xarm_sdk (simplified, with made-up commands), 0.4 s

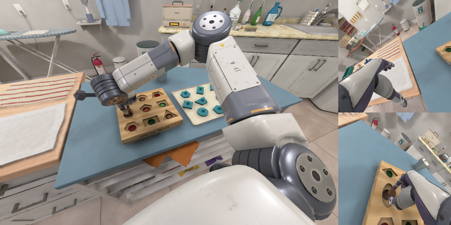R 544 -76 1010, 4 -2 -100, 89 -45 5, 11, tips 15 28 124, 15 63 125, 6 45 63, -10 42 56, -22 42 51. L 524 220 1253, 0 0 -100, -100 0 0, 96, tips 15 12 123, 21 -106 124, 4 -106 125, -13 -107 122, -28 -104 102. Base. Camera 118 -41 1393, 58 -37 -73, -53 -84 0
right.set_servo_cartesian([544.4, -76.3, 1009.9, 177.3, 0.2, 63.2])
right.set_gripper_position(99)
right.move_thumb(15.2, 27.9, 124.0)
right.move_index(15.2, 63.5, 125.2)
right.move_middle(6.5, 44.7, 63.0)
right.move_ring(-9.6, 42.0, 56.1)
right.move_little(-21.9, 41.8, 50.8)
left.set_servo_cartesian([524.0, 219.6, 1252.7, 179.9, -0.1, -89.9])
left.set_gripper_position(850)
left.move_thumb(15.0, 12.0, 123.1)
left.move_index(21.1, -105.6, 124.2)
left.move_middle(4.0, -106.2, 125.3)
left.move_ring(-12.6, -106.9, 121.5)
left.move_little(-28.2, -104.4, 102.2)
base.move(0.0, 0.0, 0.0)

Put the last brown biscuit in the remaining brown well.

right.set_servo_cartesian([545.4, -74.8, 1006.0, 177.1, 0.0, 63.3])
right.set_gripper_position(0)
right.move_thumb(16.0, 38.2, 121.3)
right.move_index(16.5, 53.7, 122.4)
right.move_middle(6.4, 44.3, 63.3)
right.move_ring(-9.7, 42.2, 56.0)
right.move_little(-21.6, 41.8, 50.7)
left.set_servo_cartesian([523.5, 218.5, 1253.1, 180.0, -0.1, -90.0])
